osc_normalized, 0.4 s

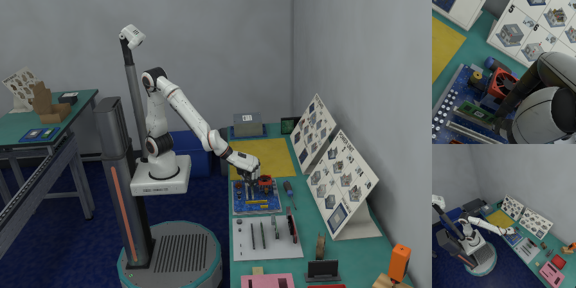R 521 -267 52, 12 0 -99, 99 -10 12, 0, tips 22 59 175, 24 75 177, 9 64 89, -15 61 80, -31 59 73. Base. Camera 493 -1769 1048, -7 89 -46, 100 3 -9

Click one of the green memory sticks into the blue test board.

[-0.002, 0.003, -0.044, 0.000, 0.000, 0.000, 1.00, 0.000, 0.000, 0.000, 0.000, 0.000, 0.000, 0.000, 0.000, 0.000, 0.000, 0.000, 0.000, 0.000, 0.000, 0.000, 0.000, 0.000, 0.000]
